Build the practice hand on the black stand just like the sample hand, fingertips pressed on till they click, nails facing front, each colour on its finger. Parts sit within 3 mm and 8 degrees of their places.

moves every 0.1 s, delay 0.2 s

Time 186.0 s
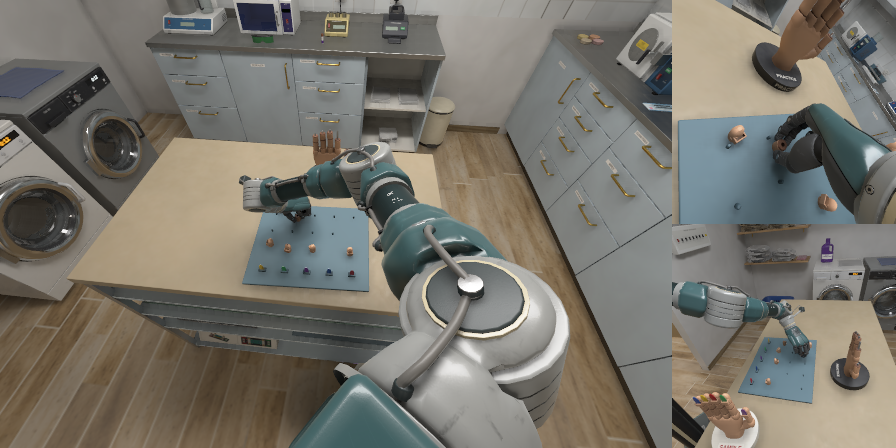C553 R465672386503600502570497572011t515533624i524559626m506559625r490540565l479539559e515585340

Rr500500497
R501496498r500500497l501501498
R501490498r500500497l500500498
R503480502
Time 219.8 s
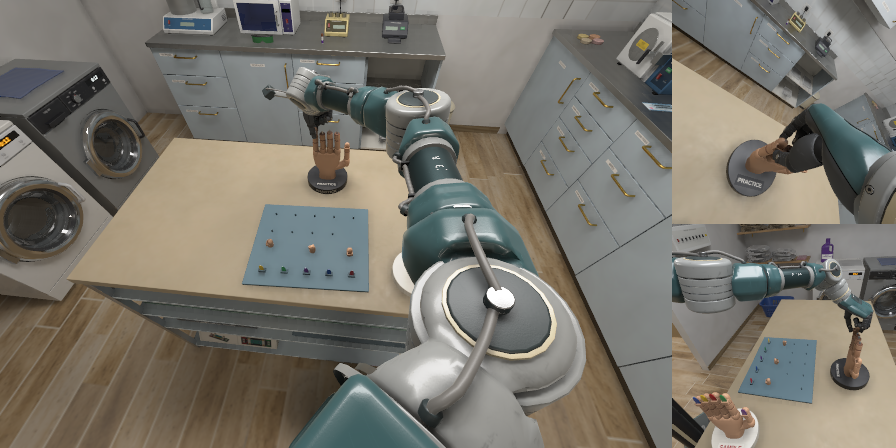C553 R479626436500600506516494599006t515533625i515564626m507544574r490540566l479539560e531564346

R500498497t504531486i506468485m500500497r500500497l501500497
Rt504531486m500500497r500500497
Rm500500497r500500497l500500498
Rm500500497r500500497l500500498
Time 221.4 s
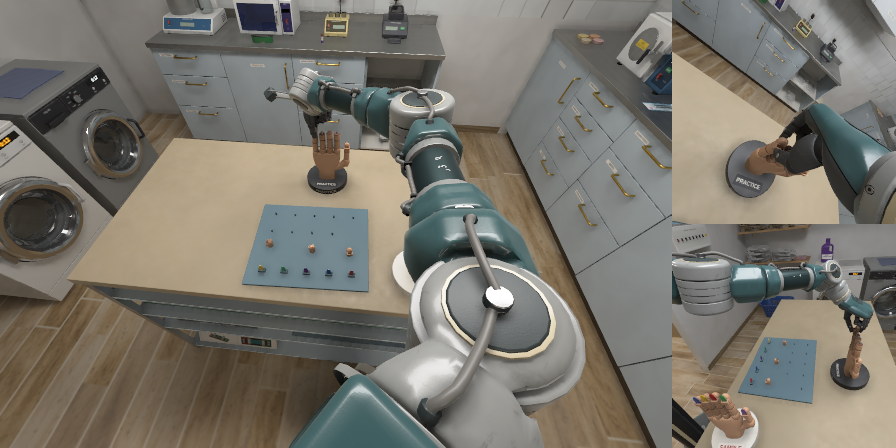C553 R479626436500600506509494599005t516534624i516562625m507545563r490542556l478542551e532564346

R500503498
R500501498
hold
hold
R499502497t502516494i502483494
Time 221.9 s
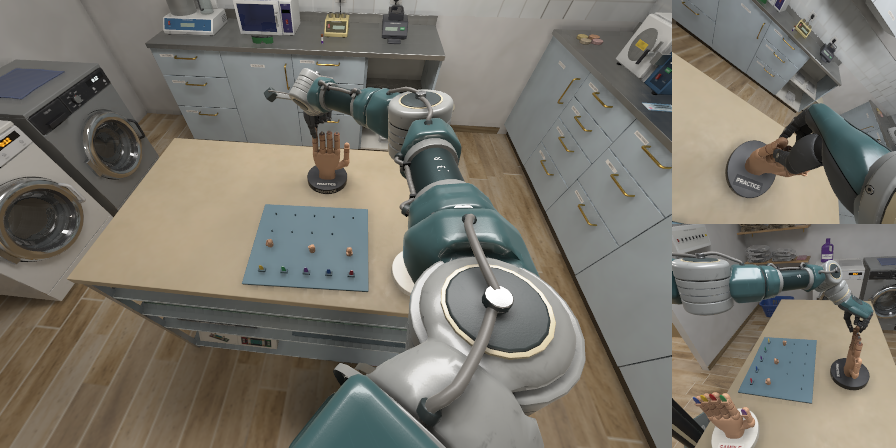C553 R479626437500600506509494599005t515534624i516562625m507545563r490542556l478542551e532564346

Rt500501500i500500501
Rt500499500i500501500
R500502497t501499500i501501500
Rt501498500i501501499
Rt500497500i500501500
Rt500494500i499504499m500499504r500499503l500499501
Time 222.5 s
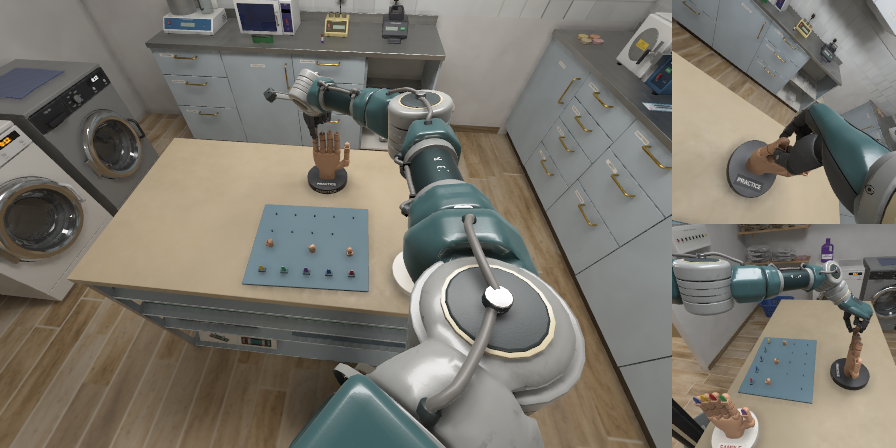C553 R479627436500600506509494599009t515532624i516565626m507545563r490542556l478542551e532564346

Rt500495500m500499506l501497503
Ri500502500m500500506r500497504l501498505
Ri500499500m499500506r500499506
Ri500499500m499500505l500500502
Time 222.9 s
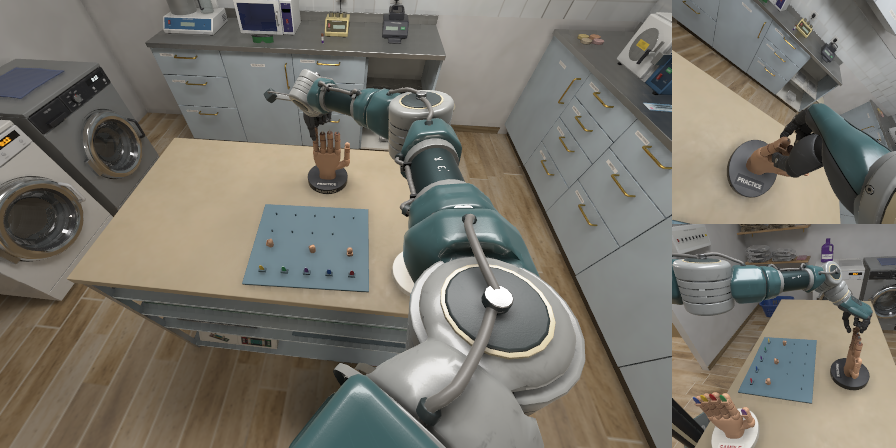C553 R479627436500600506509494599015t515526624i515569625m507544567r490541559l479539553e532564346

Rm500499504l500500502
R500498498m500500502r500500502
R500492498r500500502l500500502e498495500
R500485497m500500501
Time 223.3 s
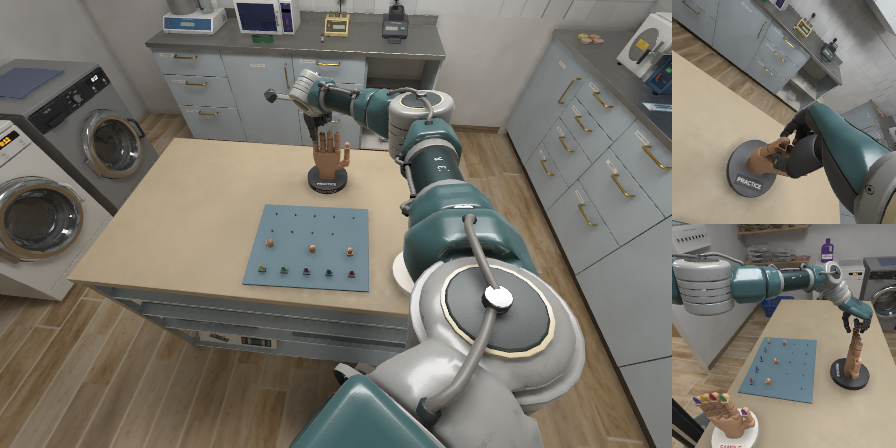C553 R479627436500600506509494599015t515526624i515568625m506543573r490540565l478539557e532564346

R498475493l500500502
R496472489
R494477484500502500500
R493487481500506500500
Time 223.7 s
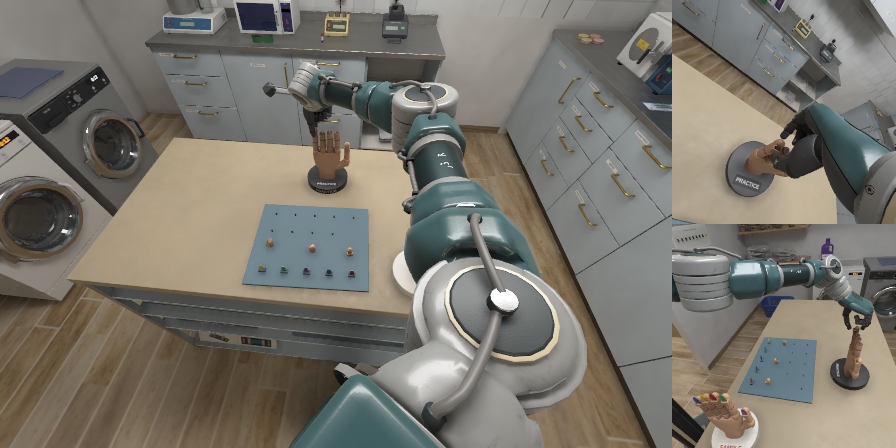C553 R479622436500600506510494599015t515526624i515568625m506543574r490540566l478539559e534561346

R488500472500513500500
R483510464500519500500
R478522454499526500500e478507502
R476529449499531499500e468510501
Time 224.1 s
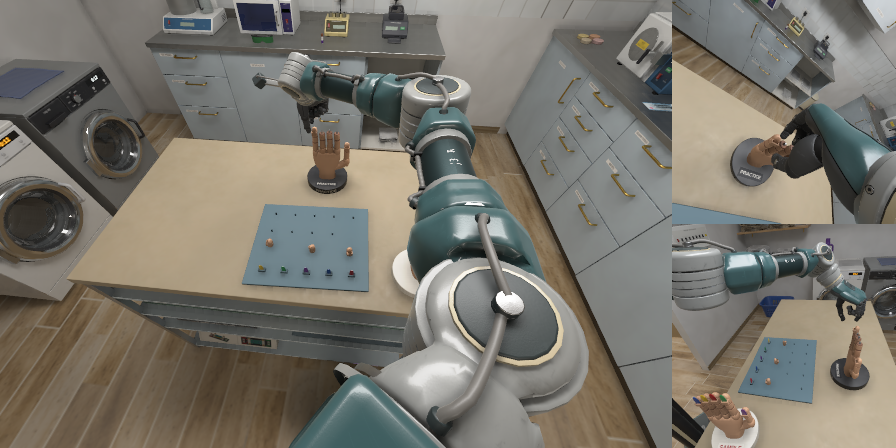C553 R476616429500600506518494598015t515526624i515568625m506543574r490540566l478539560e536559346

R476531447499534499500
R477531448499536499500
R478531449499536500500
R477531449499536500500
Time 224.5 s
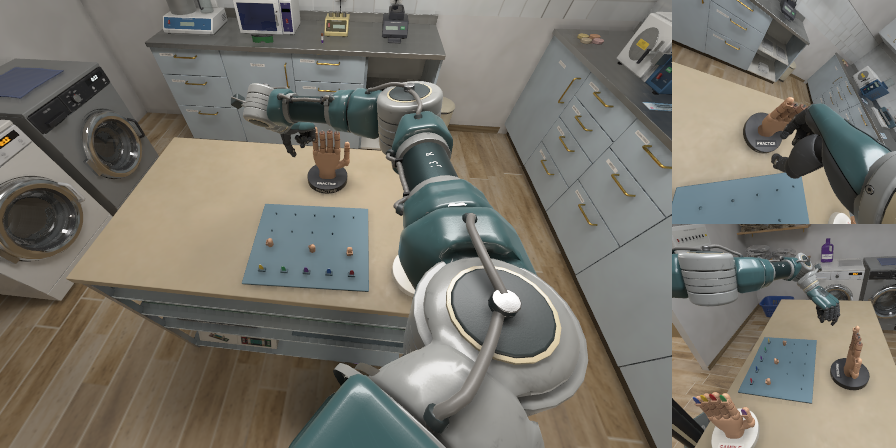C553 R467626410502600505555495583015t515526624i515568625m506543574r490540566l478539560e526562346

R477531448499536500500e455524488
R477532447499536500500e456524485
R478531448500534500500
R478531450500530500500
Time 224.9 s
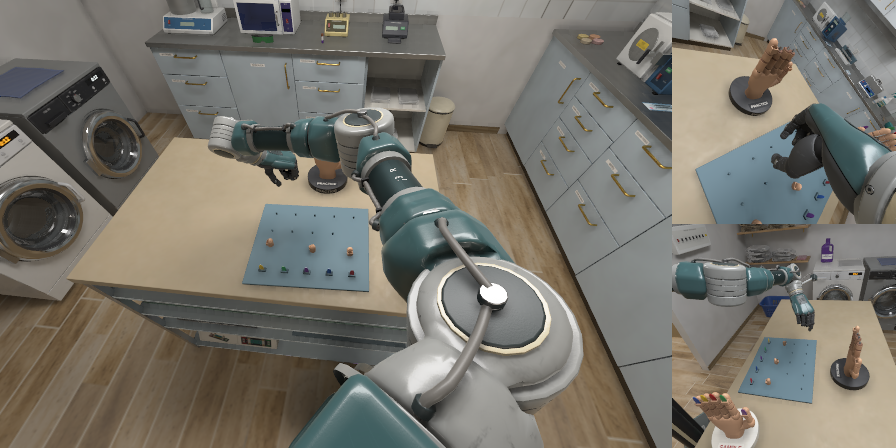C553 R459638390503600502588497547015t515526624i515568625m506543574r490540566l478539560e509571343

R481527456500525500500
R485524464500519501500
R489522472500513501500
R492520478500507500500
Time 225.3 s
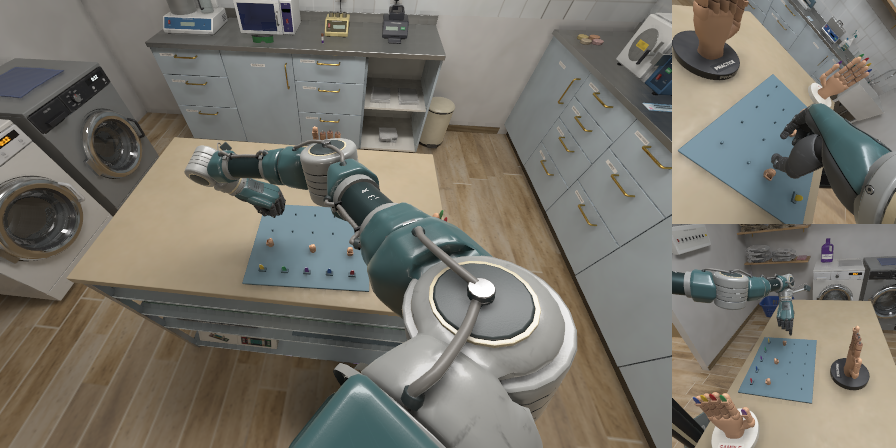C553 R450652369503600501600497503015t515526624i515568625m506543574r490540566l478539560e495583335

R495516486
R497512492
hold
R500502498
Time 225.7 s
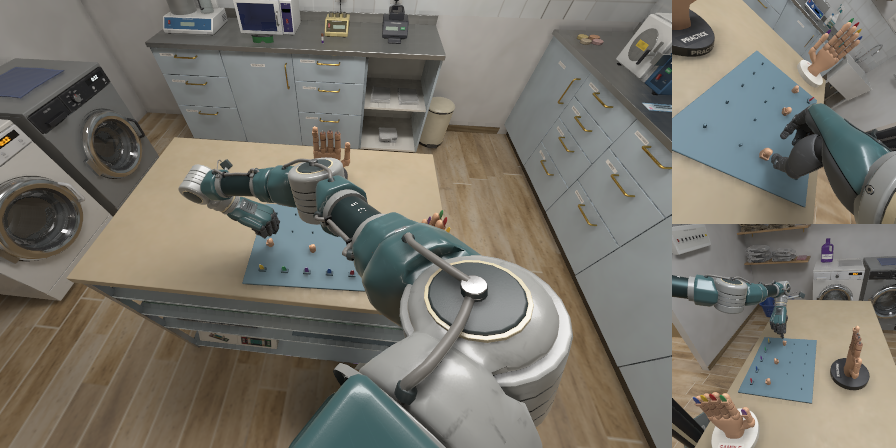C553 R447659362503600500600497493015t515526624i515568625m506543574r490540566l478539560e492587332

hold
hold
hold
hold
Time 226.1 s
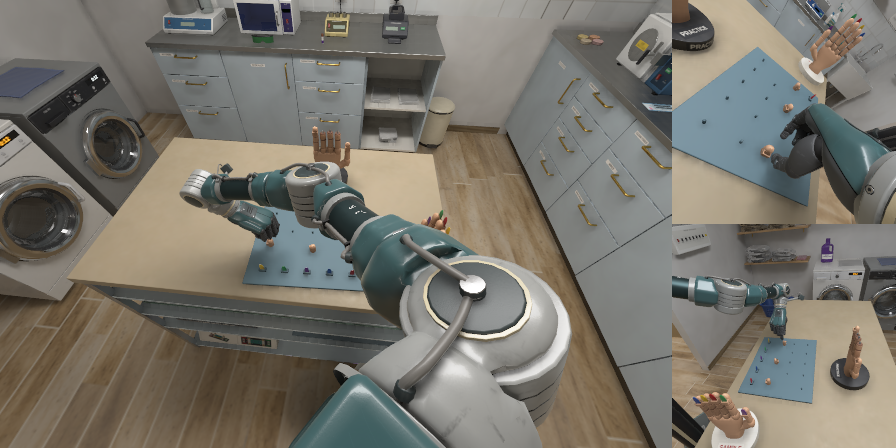C553 R446661362503600500600497494015t515526624i515568625m506543574r490540566l478539560e491588332

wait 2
R501504499500500501500
R501511499
R501520499
R500524498
R501521498
R501513498
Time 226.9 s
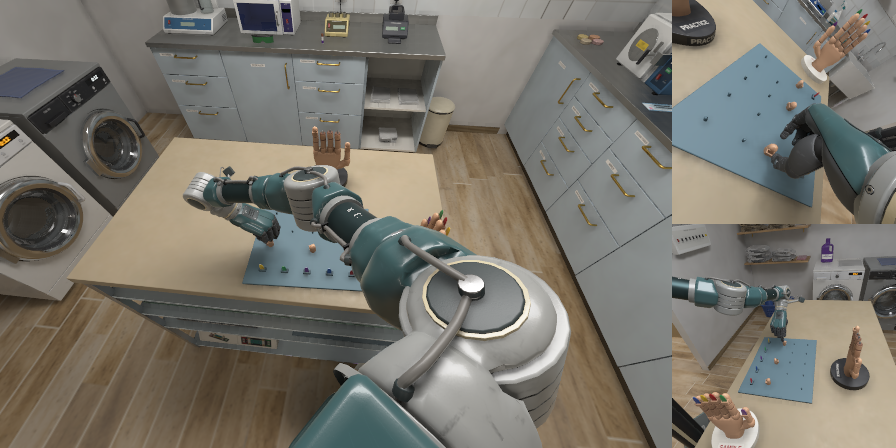C553 R446665362502600500600498494015t515526624i515568625m506543574r490540566l478539560e489590330

R501505498
hold
hold
hold
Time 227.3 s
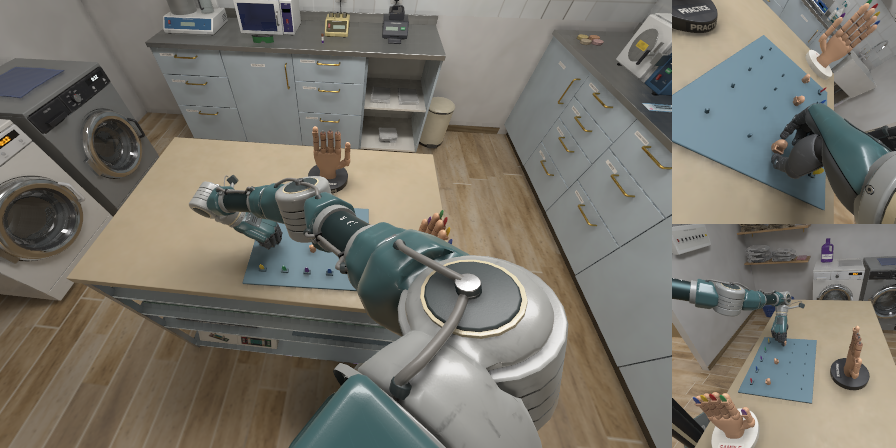C553 R447672362502600500600498494015t515526624i515568625m506543574r490540566l478539560e487592327

Rt500504500i500496500
R501500499
Ri500496500
R500500498t500503500i500496500
Rt500503500i500496500
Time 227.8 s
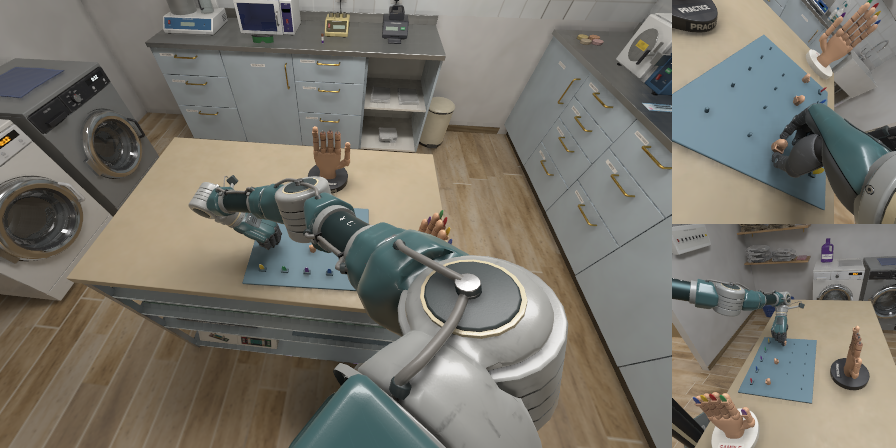C553 R447672362502600500600498494011t515528624i515566625m506543574r490540566l478539560e487592327

Rt500503500i500495500
Rt500504499i501494498l501500499
Rt501517494i503483493m500500497r500500497l501500497
Rt503528489i505473488
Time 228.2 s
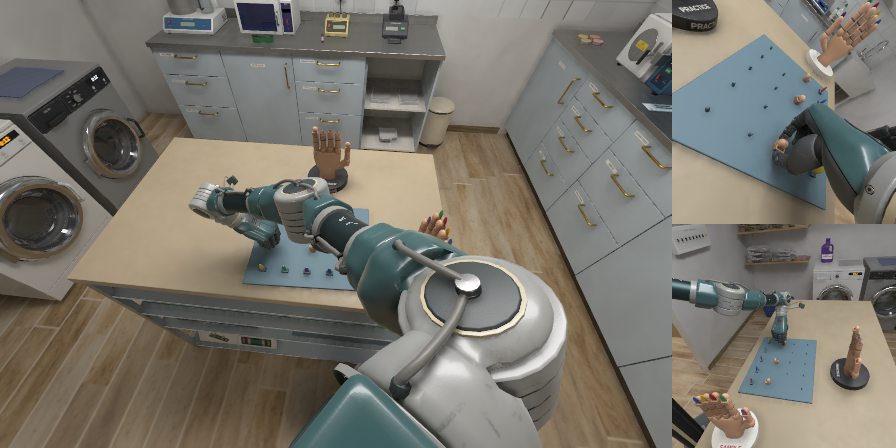C553 R446672362502600500600498494007t515530624i515562626m506543574r490540566l478539560e486592326

R501499498t503531487i505472487m500500497r500500497l501500497
Ri505472487m500500497r500500497l501500497
R501496498t504530487m500500497r500500497
R501490498i505471486m500500497r500500497l500500498
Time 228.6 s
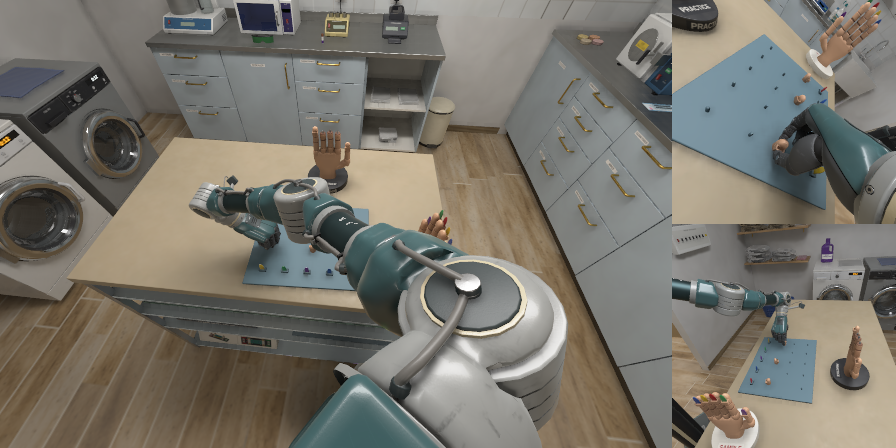C553 R446672362502600500600498494005t515532624i516560625m506543571r490540563l479539557e486592326

R502482502m500500497r500500497l500500498e506490509
R505476508500499500500e509486512
R510472515500496500500m500500497r500501498l500501498e513484515
R513471521499489500500
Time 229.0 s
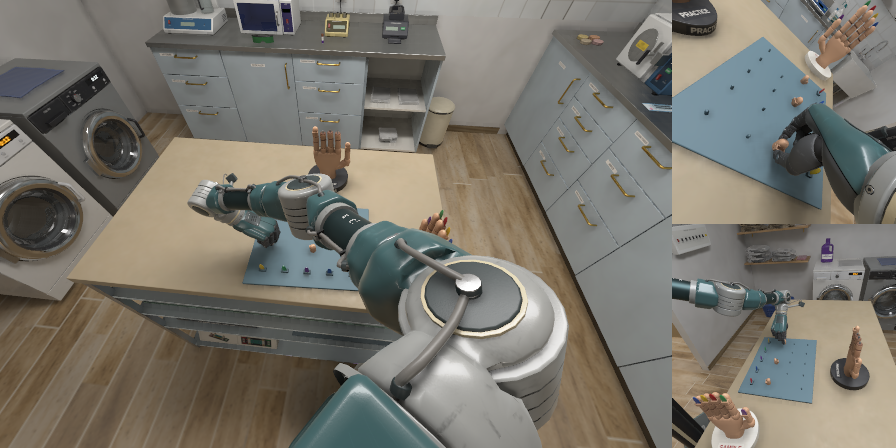C553 R447669362502600500600498494005t515532624i516561625m507544568r491540560l479539554e488591329

R517468529499482500500m500500497r499501499
R522465537500476500500
R525461543500472500500m500501498r499501499l500501499
R526460545500469500500
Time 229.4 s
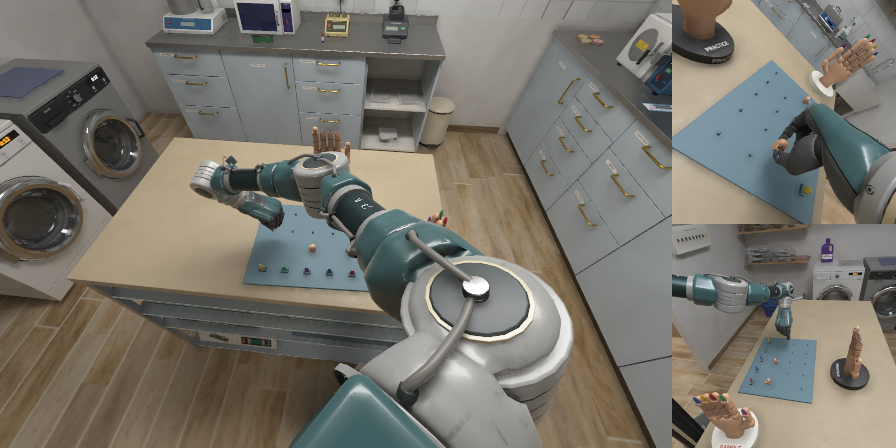C553 R451658371502600500600498508005t515532624i516561625m507544564r490540558l479540552e496584336

R525461544500467500500e541470516
R524462542500466500500r500502499l500501500e541471513
R523463541500466500500e542473509
R523463541500466500500
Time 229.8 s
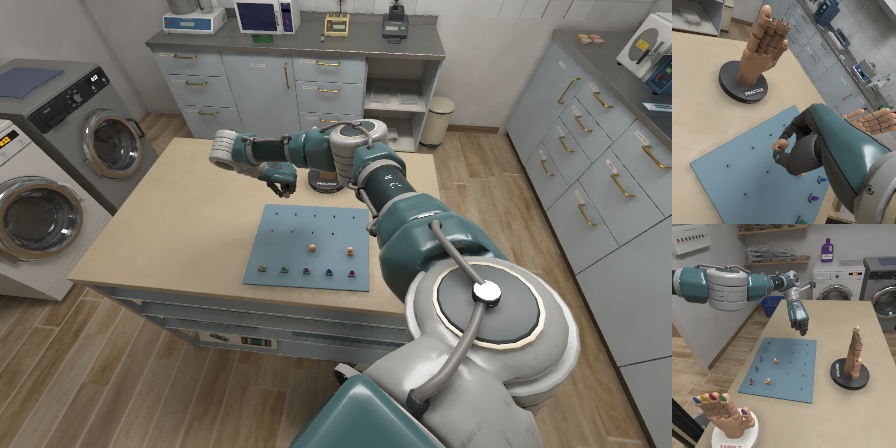C553 R461642390501600501588498548005t515532624i516561625m507545562r490541557l478541551e512573343

R523465540500467500500
R522467537500469500500
R519473532500472501500
R515478527500476501500
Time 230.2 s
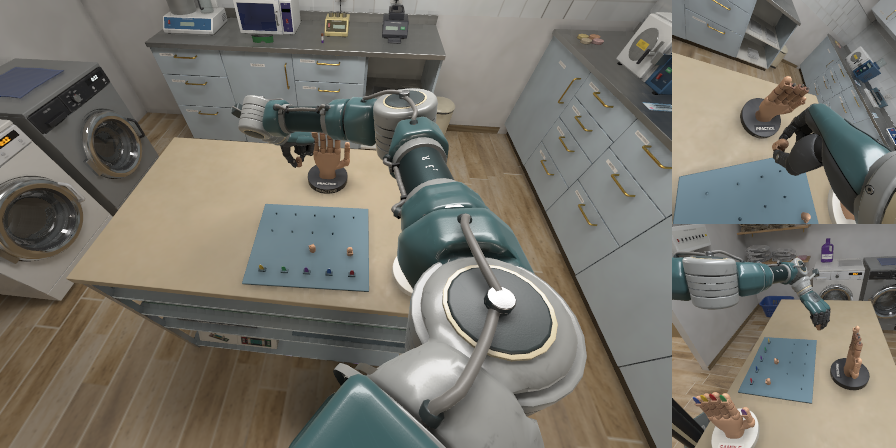C553 R470628407501600501556498583005t515532624i516561625m507545562r490543556l478542551e529563346

R513482523500481500500
R512484521500487500500
R513487523500490501500
R516489529501490501500e500496500
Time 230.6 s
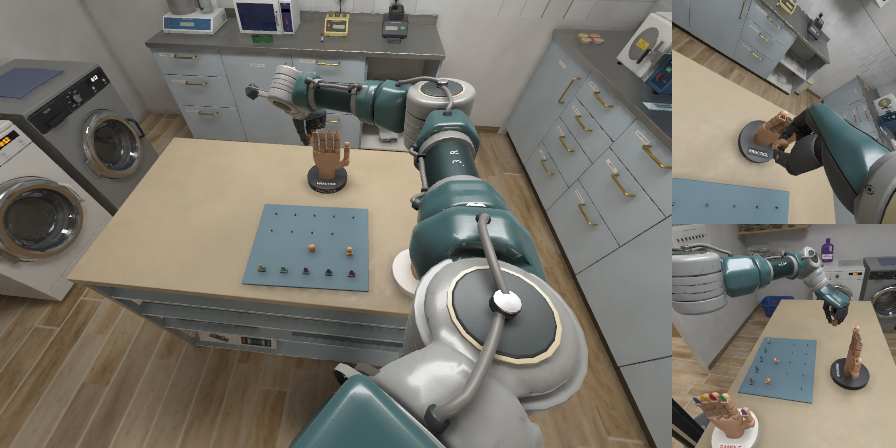C553 R477617421501600501523499597005t515532624i516561625m507545562r490543556l478542551e539559346

R518493530501490500500e497497500
R516498525501491500500
R510504517500494500500
R505507509
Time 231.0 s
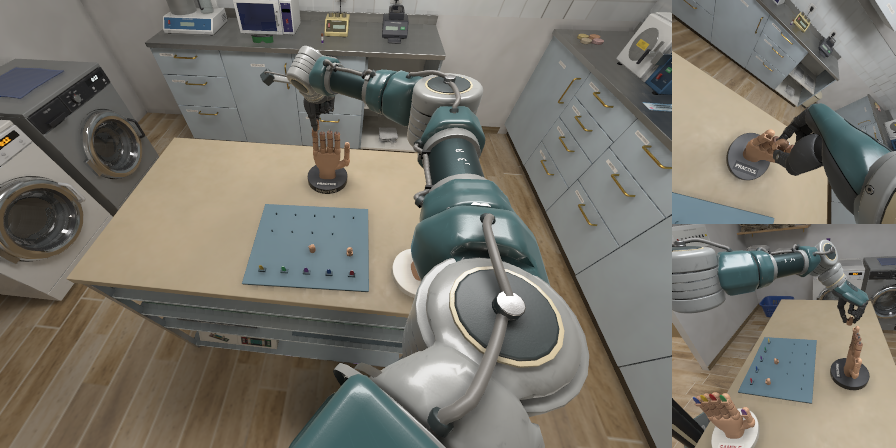C553 R483614433501600502509498600005t515532624i516561625m507545562r490543556l478542551e539558346

R502506502
hold
R501499498
hold
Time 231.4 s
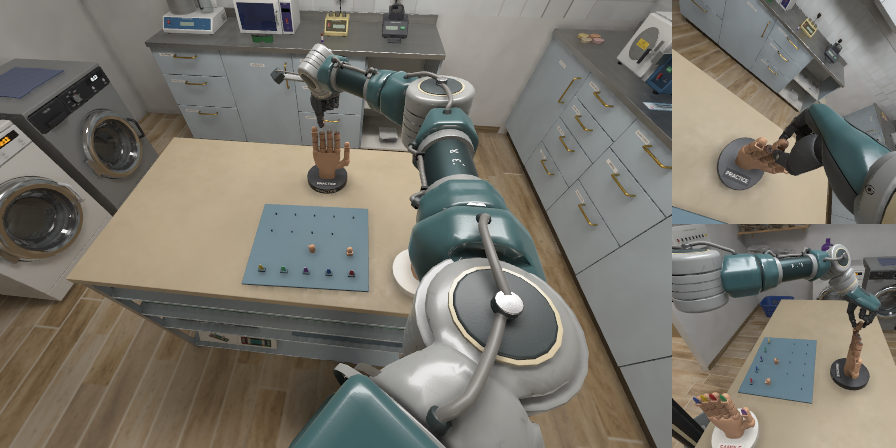C553 R485617436501600501505499600005t515532624i516561625m507545562r490543556l478542551e537559346

hold
hold
hold
hold
Rt505530487i505472487
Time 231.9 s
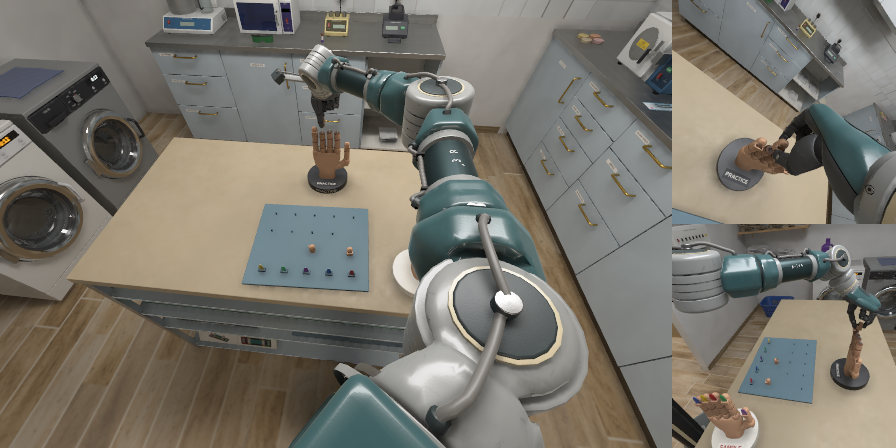C553 R485617437501600502505498600005t515532624i516561625m507545562r490543556l478542551e537559346

hold
hold
R501502497502500501500
R501505497503501502500
R501508497502501502500
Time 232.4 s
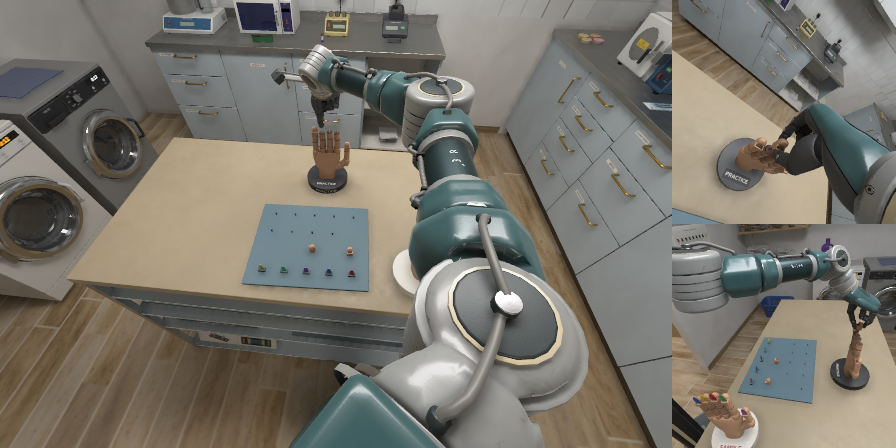C553 R485617437500600502505498600005t516532624i517561625m507545562r490543556l478542551e537559346

R500508498
R500508498
R500508498
R500509497
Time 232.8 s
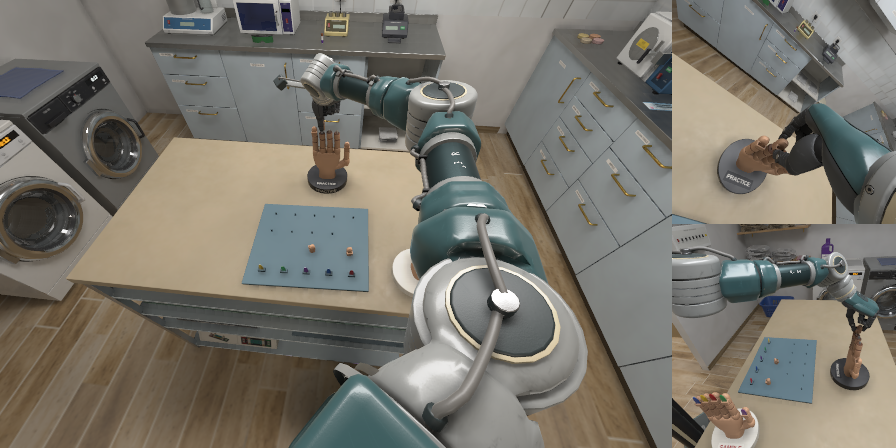C553 R485621437498600504506496600005t516532624i517561625m507545562r490543556l478542551e539561345

R500512498
R500514498
R500514499
R500512499
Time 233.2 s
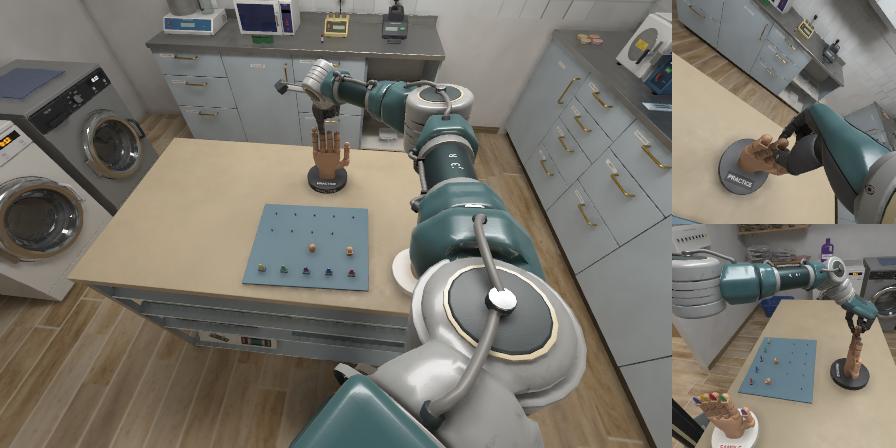C553 R485623438498600504506496600005t516533624i517561625m507545562r490543556l478542551e538562347

Rt503529487i505471486
R501507499
R501503498
R501501498
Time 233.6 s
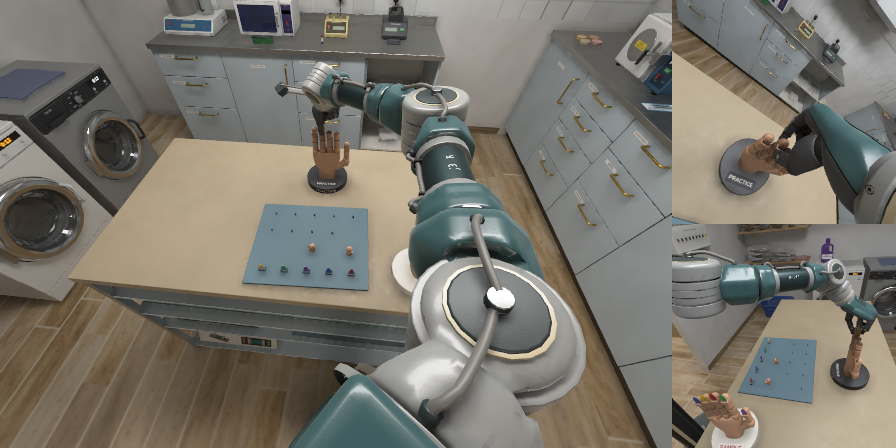C553 R485623438497600505506495600005t515532623i516561625m507545562r490543556l478542551e537562347

R501500498
hold
hold
Rt502516495i503485495
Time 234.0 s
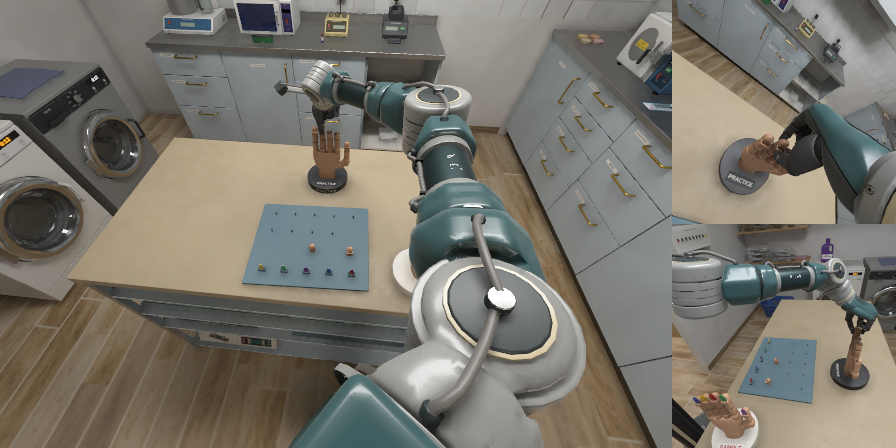C553 R485623437498600504506496600005t515532623i516560625m507545562r490543556l478542551e538562346

R501501498t500499500i500499500
Ri500501500
Rt500499500i500501500
Rt500499500i500502500
Rt500498500i500502500
Rt500497500i499503500
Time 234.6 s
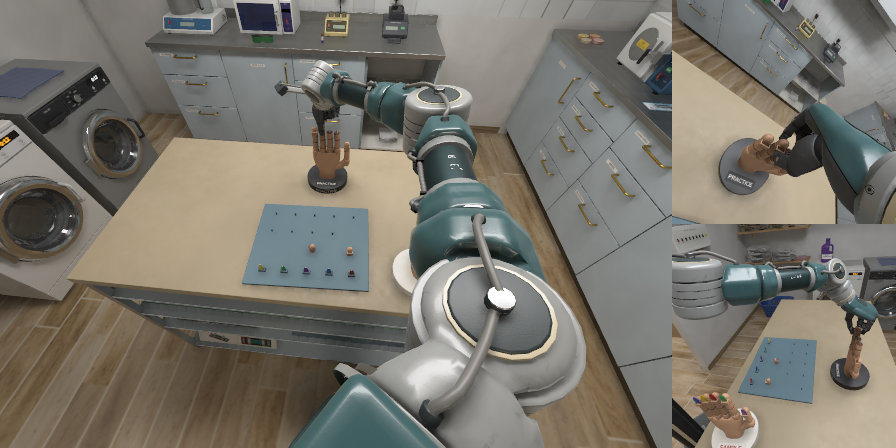C553 R485624437498600504506496600009t514529624i516563625m507545562r490543556l478542551e538562345

hold
Rm500499504r500499502l501498502
Ri500501500m500498507r500498506l500499503
Ri500501500m500498506r500499505l501498505
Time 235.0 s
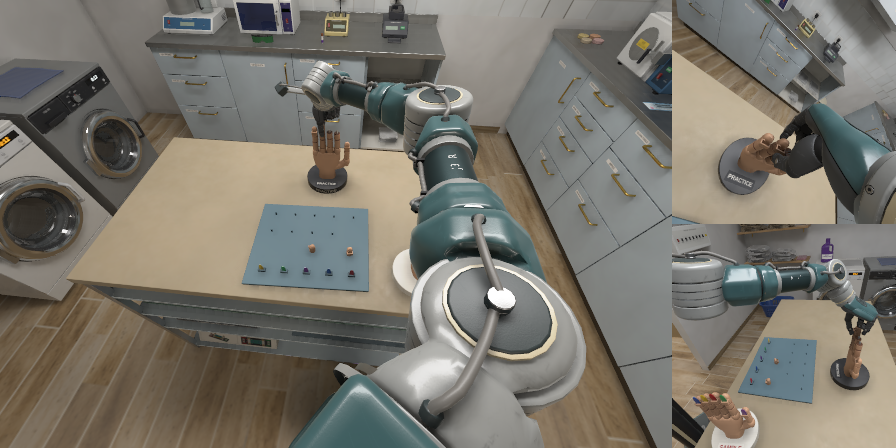C553 R485624437498600504506496600013t514527624i515565625m507545562r490543556l478542551e538562345

R500495497i500501500m500500506l500499504
R500489497r500500502
R500482496m499501504r500500502l500500502
R499477493r500500502
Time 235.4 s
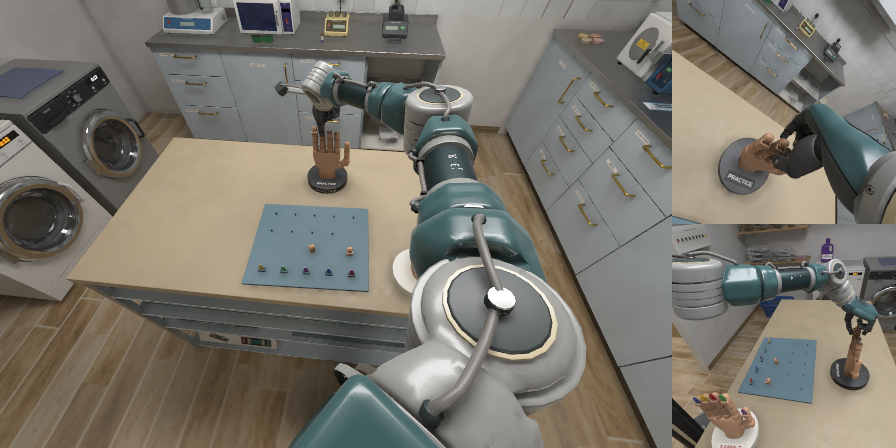C553 R485623437498600504506496600014t514526624i515567625m507542570r490541562l479540556e538562345

R499478488500496500500r500500502l501500502
R499483483500490500500e519491496
R499491477500483500500r500499501
R498498469500477500500r500499501
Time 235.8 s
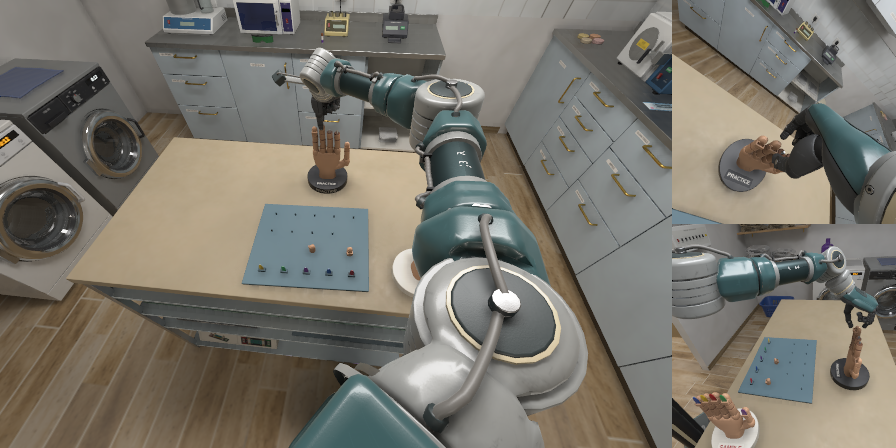C553 R485615434498600504503496600014t514526624i515568625m506543573r490541564l479539559e544558345

R497504466500476500500
R497507468499480500500r500500501
R497509474499482500500
R497508481499481501500
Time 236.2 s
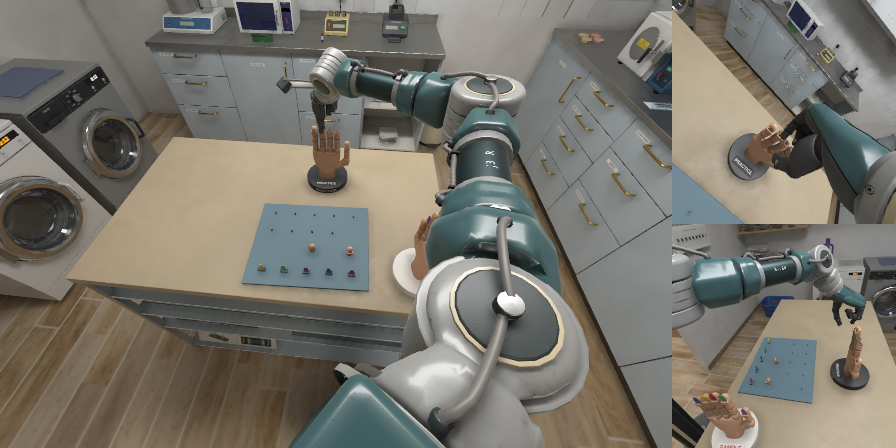C553 R484613424498600504477495597014t514526624i515568625m506543573r490540565l479539559e554557342

R499508483499477501500
R499508482499471501500
R499509480500466500500
R498510479500465500500
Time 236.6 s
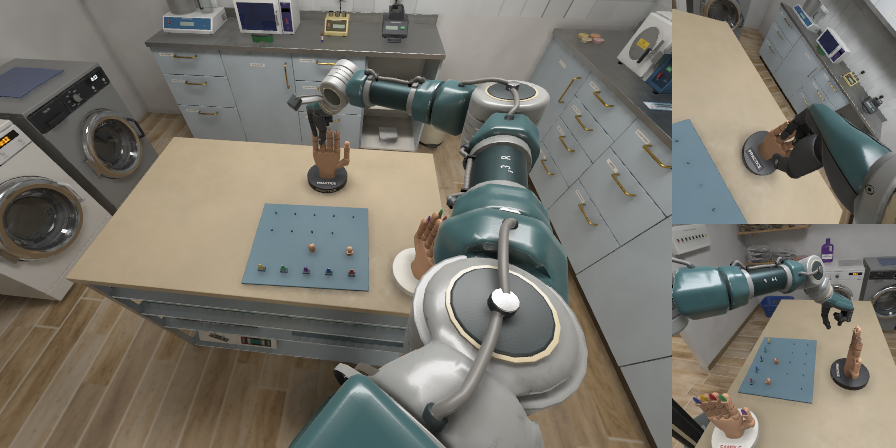C553 R483617416497600502451496587014t514526624i515568625m506543573r490540566l479540559e560557339

R498511479500465500500
R498511479500464501500e495505502
R498511479500464501500
R497511478500464500500
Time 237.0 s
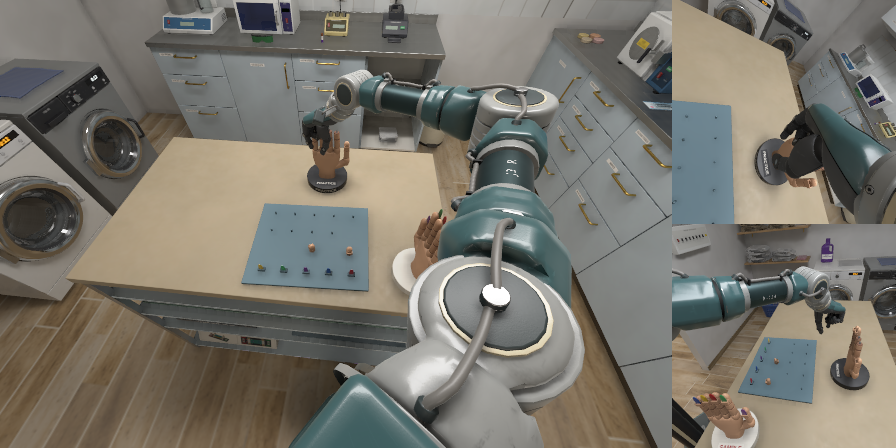C553 R483622408496600501414497550014t514526624i515568625m506543573r490540566l479540559e562559338

R497513477500464500500
R497513477500464500500
R498513478500465500500
R498513478500465500500
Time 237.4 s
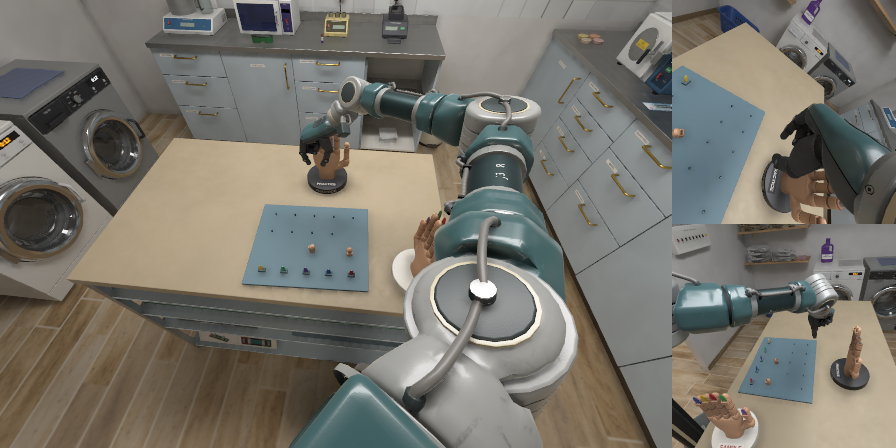C553 R482628400497600499400497509014t514526624i515568625m506543573r490540566l479540559e559563339

R498512478500465500500e473510508
R498513477500464500500e471508508
R498512477500464500500
R498513477500465500500
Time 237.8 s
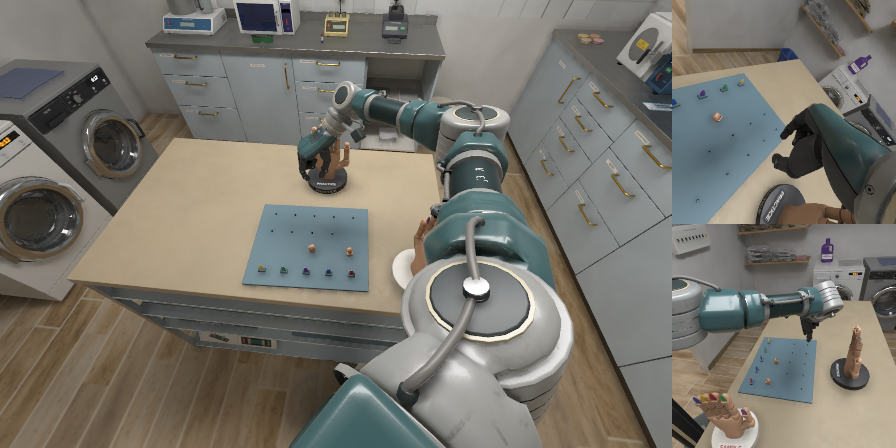C553 R481634392497600498408496461014t514526624i515568625m506543573r490540566l479540559e551567342

R498513477500465499500
R498514476500465499500
R498515475500465500500
R498515475500465500500e477506502
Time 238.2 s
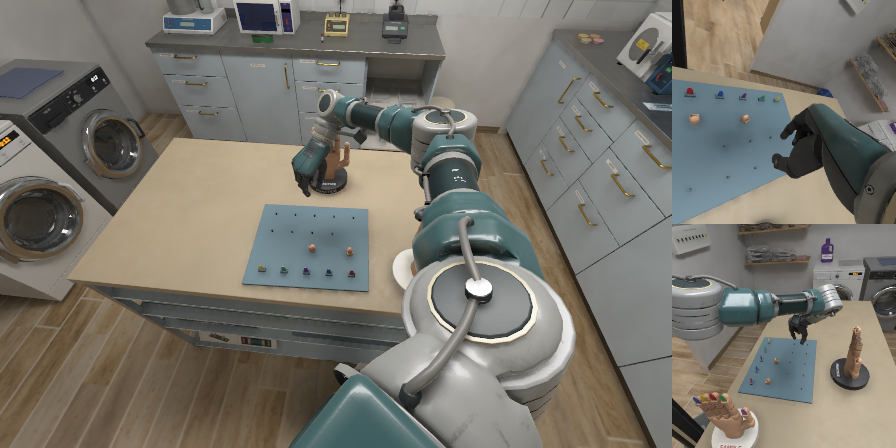C553 R481639383498600497438497422014t514526624i515568625m506543573r490540566l479540559e541570344

R498516474500465500500e478505502
R497516473500465499500e481505500
R498517471500466499500e484508500
R498518471500467500500e488507499
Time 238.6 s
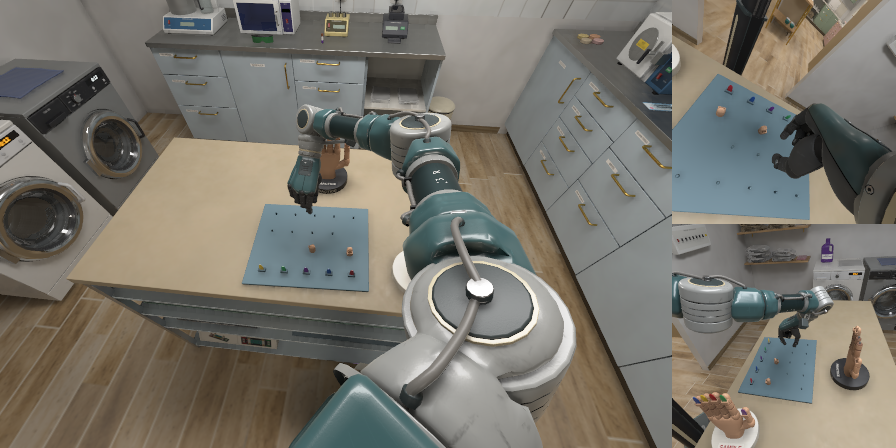C553 R480645374500600497482497402014t514526624i515568625m506543573r490540566l479540559e534573344

R499517475500470500500e488506499
R498514480500475500500
R498513483500483500500
R499515484500491500500
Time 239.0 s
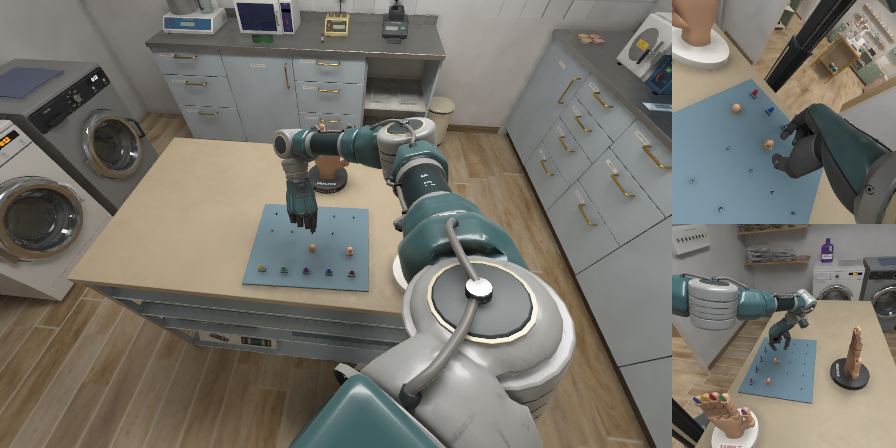C553 R479653364501600498528498404014t514526624i515568625m506543573r490540566l479540559e529575344

R500515487
R500513491
R500509495500500500500
hold
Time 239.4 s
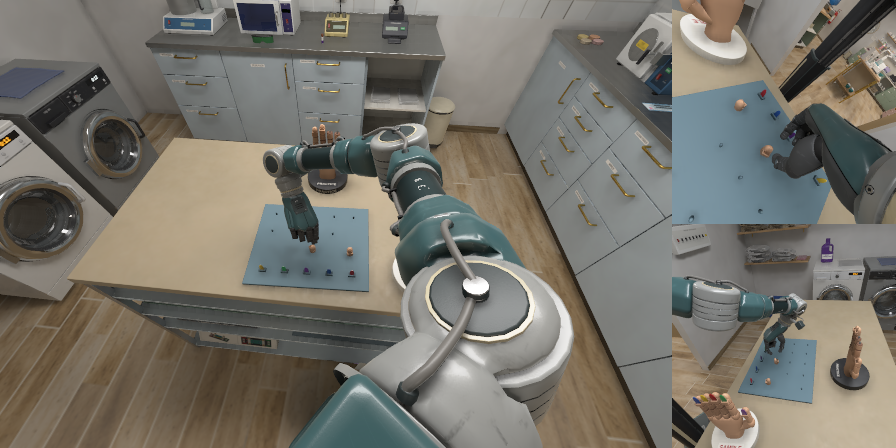C553 R479659358501600498543498410014t514526624i515568625m506543573r490540566l479540559e528578343

hold
hold
hold
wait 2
R500505499
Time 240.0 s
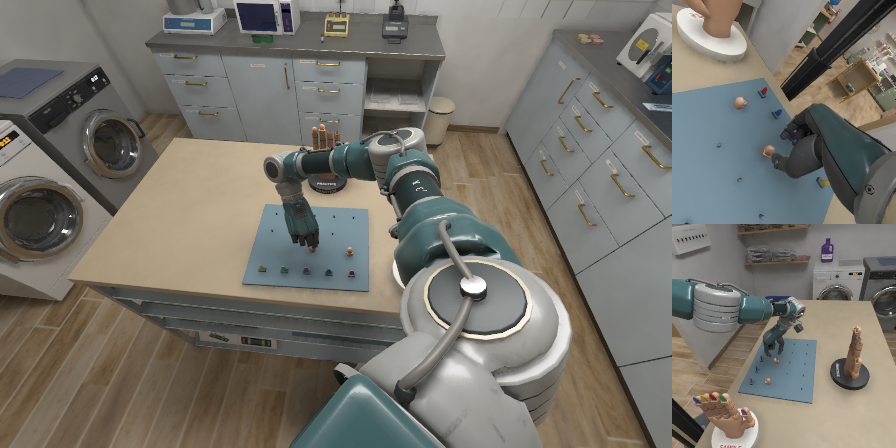C553 R479662357501600498543497410014t514526624i515568625m506543573r490540566l479540559e527579343

R500511499
R500519498
R500522499
R500520499
R500513499
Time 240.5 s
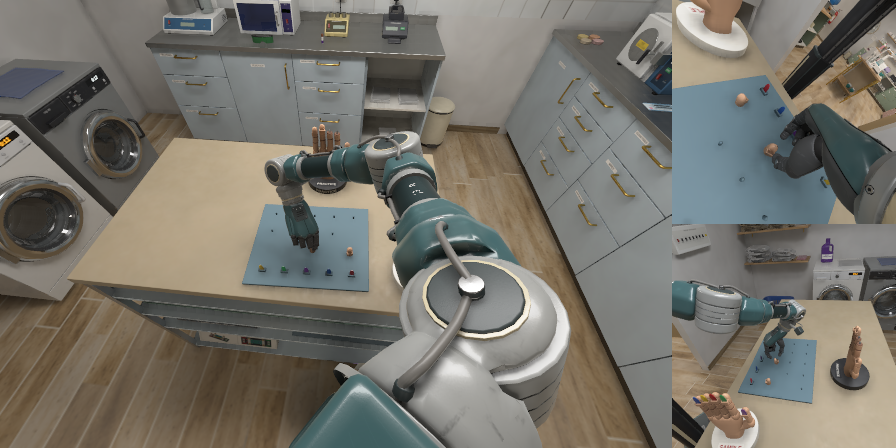C553 R479667357502600498543497410014t514526624i515568625m506543573r490540566l479540559e524583342

R501506498
hold
R500499498
hold
